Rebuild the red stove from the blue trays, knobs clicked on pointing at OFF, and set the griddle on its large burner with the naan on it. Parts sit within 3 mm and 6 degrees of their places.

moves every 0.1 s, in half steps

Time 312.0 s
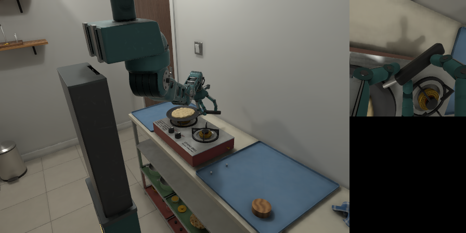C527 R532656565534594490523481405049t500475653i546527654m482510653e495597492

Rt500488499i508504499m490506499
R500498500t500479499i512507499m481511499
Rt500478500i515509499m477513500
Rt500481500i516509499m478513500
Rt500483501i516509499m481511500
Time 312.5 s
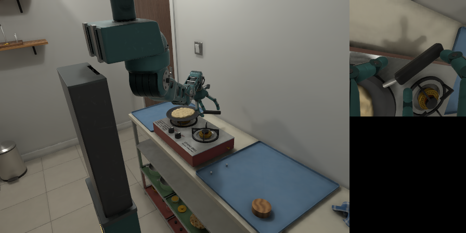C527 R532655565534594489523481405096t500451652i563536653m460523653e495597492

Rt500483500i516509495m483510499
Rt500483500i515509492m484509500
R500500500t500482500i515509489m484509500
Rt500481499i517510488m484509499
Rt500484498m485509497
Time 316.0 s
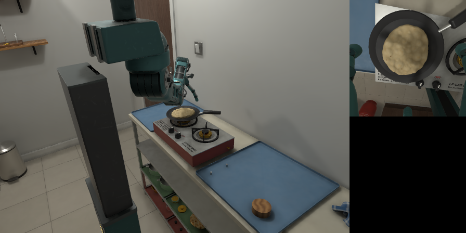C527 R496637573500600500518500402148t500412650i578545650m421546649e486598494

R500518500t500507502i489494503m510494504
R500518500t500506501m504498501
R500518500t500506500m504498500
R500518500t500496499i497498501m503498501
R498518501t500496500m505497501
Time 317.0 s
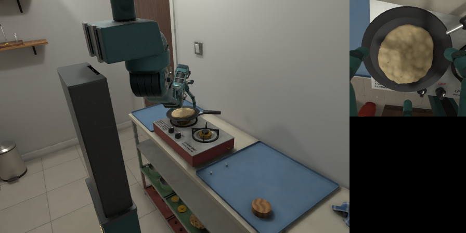C527 R496647574500600500518500402137t500421653i566538653m434538653e486600493

R500518500
R500518500
R500518500
R498520501
R500524500
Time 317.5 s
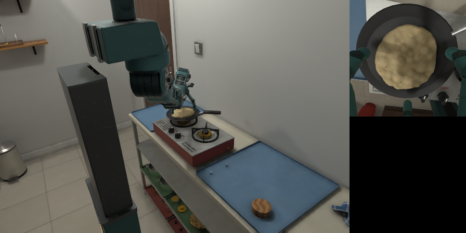C527 R496652574500600500518500402139t500422653i568539653m433539653e486601492

R500528500
R500526500
R500522500
R500514500
hold
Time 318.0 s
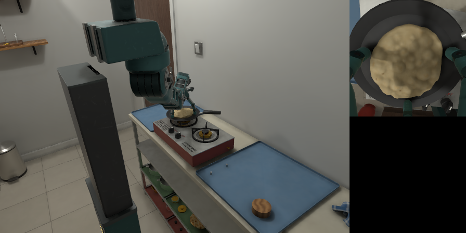C527 R496658574500600500518500402139t500422653i568539653m433539653e486602492

hold
Rt500503500i498499500m502499500
Rt500505500i496498500m504498500
hold
Rt500503500i497498500m503498500
Ri497498500m503498500
Rt500502500i497498500m503498500
Rt500502500i497498500m503498500
Rt500499500i501501500m504498500
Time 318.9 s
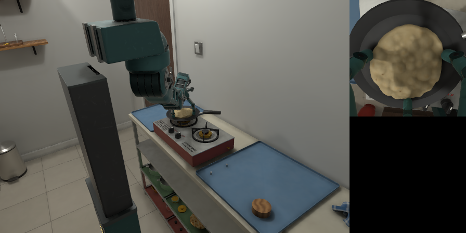C527 R496658574500600500518500402125t500428653i562536653m440535653e486602492

Rt500499500i501500500m500500499
Rt500501500i498499500m501499500
Rt500502500i497498500m501499500
Rt500503500i497498500m502499501
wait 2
Rm502499500
R501502497
hold
R503500496
hold
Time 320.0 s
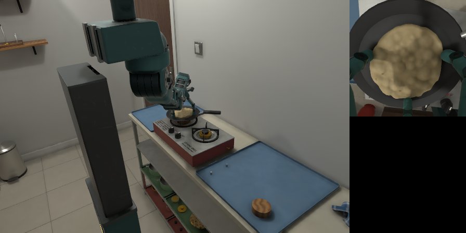C527 R496658573500600500518500402123t500429652i561535652m441534652e486602492

R501500497
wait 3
Rt500501500i499500500m501500500
Rt500499500i501500500m499500500
Rt500498500i501501500m499501500
Rt500497500i502501500m498501500
Ri502501500m497501500
Rm497502500
R500500500
hold
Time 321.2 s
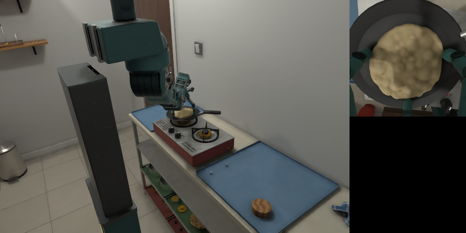C527 R496658573500600500518500402129t500427652i563536652m437536653e486603491

Rt500501500
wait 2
R500494500
R500486500
R500472500
R500458500t500497500i502501500m497501500
R500440500t500492500i507504500m493504500
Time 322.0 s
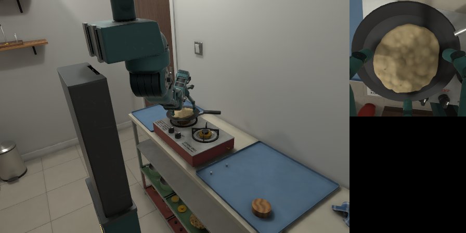C527 R496652573500600500518500402131t500426652i564537652m436537653e486602492

R500430500t500488499i512507498m488507498
R500426500t500484495i514508495m486508495
R500430500t500483492i515509492m485508492
R500446500t500482489i516509489m485509489
R500466500t500484488i516509489m484509489
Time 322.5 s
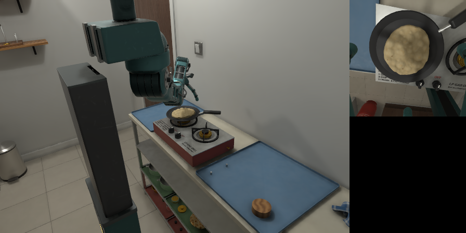C527 R496635573500600500518500402148t500402644i584548645m416548645e486597494

R500484500
Rt500495495
hold
hold
hold
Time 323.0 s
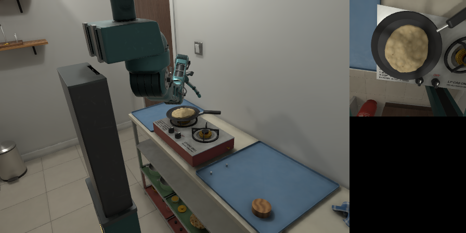C527 R496633573500600500518500402148t500392635i594554638m406555638e486597495

hold
hold
hold
hold
hold
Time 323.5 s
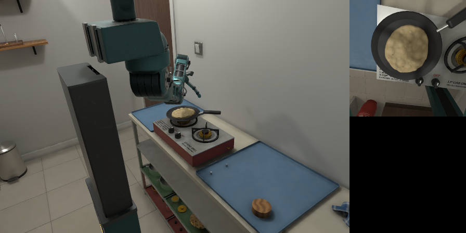C527 R496633573500600500518500402148t500392635i594554638m406555638e486597495

done
